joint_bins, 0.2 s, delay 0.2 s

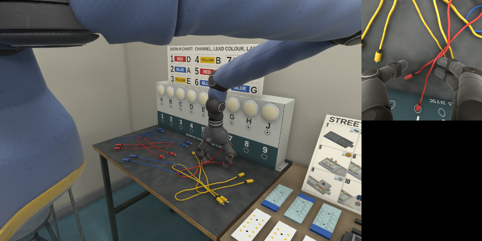R joints 92 55 -118 111 -63 -15 68, 681 -375 35, 11 -3 -99, 26 97 0, 68, tips 0 -45 173, 15 45 175, -15 45 175. Torso joints 778. Base. Camera -148 -495 511, 89 30 -33, 32 -95 -1

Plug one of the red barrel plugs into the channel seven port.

128 127 128 128 128 128 129 113 128 128 128 128 128 128 128 128 128 128 128 128 128
